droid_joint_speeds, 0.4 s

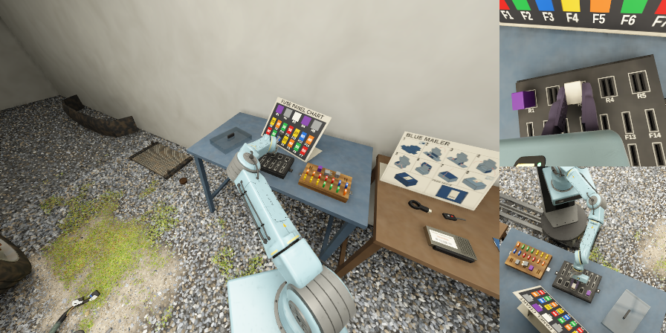R joints -20 77 -62 68 -108 -31 11, 807 -155 69, 52 -45 -73, -66 -75 -1, 20. Torso joints 540. Base. Head -12 43. Camera 21 168 713, 72 -15 -68, -20 -98 0

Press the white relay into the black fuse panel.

[0.01, 0.08, 0.02, -0.02, 0.02, 0.06, -0.01, 1.00, 0.000, 0.000, 0.000, 0.000, 0.00, 0.00]
